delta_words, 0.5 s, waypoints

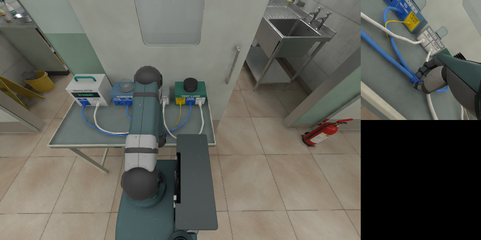R -125 858 500, 8 98 21, -8 -20 98, 14, tips 15 34 124, 23 65 126, 7 60 125. Base. Head -90 54. Camera 885, 0 81 58, 100 0 0

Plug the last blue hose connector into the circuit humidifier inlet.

R right 1 near 10 tipnear 6 cw 2 tipleft 2 close 13t501505499i500495499m500497499 B500500500 E501500
